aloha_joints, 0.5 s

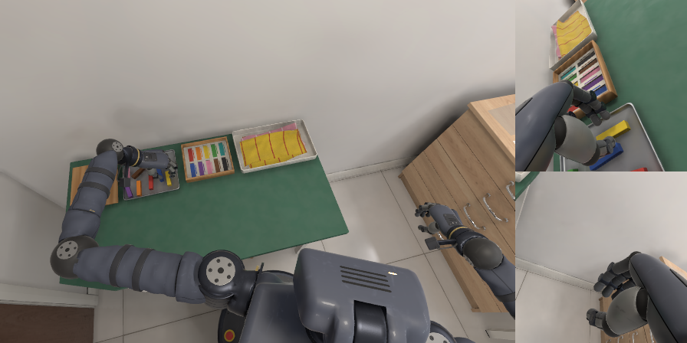R joints 86 91 -82 137 -115 54 -141, 442 -300 111, 17 4 -99, 95 25 17, 25, tips 15 27 125, 21 67 125, 4 67 125, -12 67 121, -28 69 109. L joints 76 104 -84 86 130 -72 -79, 354 571 50, 1 1 -100, -60 80 0, 22, tips 15 -28 124, 24 -66 125, 6 -65 125, -10 -40 66, -21 -39 60. Torso joints 528. Base. Camera 20 145 924, 46 11 -88, 30 -95 3
[1.335, 1.808, -1.474, 1.502, 2.272, -1.257, -1.387, 0.23, 0.015, -0.028, 0.124, 0.024, -0.066, 0.125, 0.006, -0.065, 0.125, -0.010, -0.040, 0.066, -0.021, -0.039, 0.060, 1.496, 1.594, -1.428, 2.386, -2.006, 0.935, -2.452, 0.26, 0.015, 0.027, 0.125, 0.021, 0.067, 0.125, 0.004, 0.067, 0.125, -0.012, 0.067, 0.121, -0.028, 0.069, 0.109, 0.528, 0.000, 0.000, 0.000]

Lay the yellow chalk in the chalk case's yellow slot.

[1.328, 1.808, -1.490, 1.512, 2.284, -1.255, -1.402, 0.24, 0.015, -0.027, 0.124, 0.024, -0.065, 0.125, 0.006, -0.065, 0.125, -0.010, -0.040, 0.066, -0.021, -0.039, 0.059, 1.496, 1.594, -1.428, 2.386, -2.006, 0.935, -2.452, 0.26, 0.015, 0.026, 0.124, 0.021, 0.067, 0.125, 0.004, 0.067, 0.125, -0.012, 0.067, 0.121, -0.028, 0.069, 0.109, 0.528, 0.000, 0.000, 0.000]
